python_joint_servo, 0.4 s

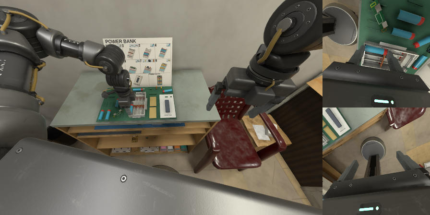R joints 153 21 -118 135 -46 39 -155, 337 -146 1171, 0 0 -100, 0 -100 0, 110. L joints 106 38 -116 126 -70 0 100, 429 260 935, 0 0 -100, 97 26 0, 64. Torso joints 745. Base. Camera 121 15 1431, 57 12 -81, 21 -98 0
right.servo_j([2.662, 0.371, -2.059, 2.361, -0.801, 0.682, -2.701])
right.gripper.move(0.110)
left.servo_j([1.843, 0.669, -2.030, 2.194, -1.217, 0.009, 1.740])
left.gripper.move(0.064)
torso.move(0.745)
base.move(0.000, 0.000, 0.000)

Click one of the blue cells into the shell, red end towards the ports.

left.servo_j([1.822, 0.667, -2.035, 2.185, -1.210, -0.012, 1.732])
left.gripper.move(0.055)
